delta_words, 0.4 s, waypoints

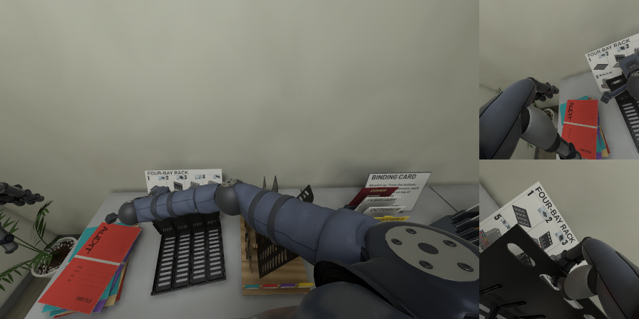R -317 613 379, 21 96 21, -24 -16 96, 0, tips 14 42 123, 23 53 125, 6 53 125, -10 43 56, -22 42 51. L -461 326 161, 0 100 0, 43 0 -90, 96, tips 15 12 123, 21 -106 124, 4 -106 125, -12 -107 122, -28 -104 102. Base. Head -26 43. Camera 1655, 0 68 73, 100 0 0

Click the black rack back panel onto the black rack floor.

R left 2 down 1 away 2 tipaway 0t506539475i495479489m498478486r500500500l500500500 L left 2 down 1 away 3 tipaway 0 B500500500
